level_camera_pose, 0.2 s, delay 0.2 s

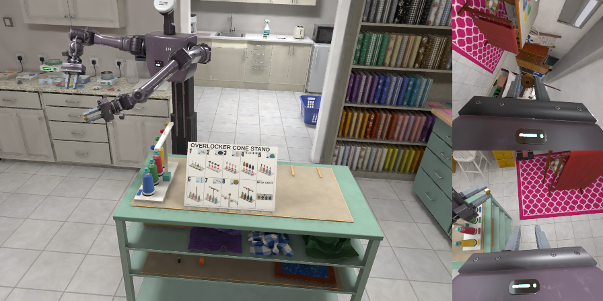R -792 536 1692, -5 82 -58, -100 -1 8, 30. L -656 630 1509, -81 21 -55, -6 -96 -28, 27. Base. Camera 1808, 2 46 89, 100 -4 0
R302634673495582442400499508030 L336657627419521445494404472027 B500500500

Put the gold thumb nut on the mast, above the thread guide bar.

R302634673495582443400499508030 L337657626411525461476403491021
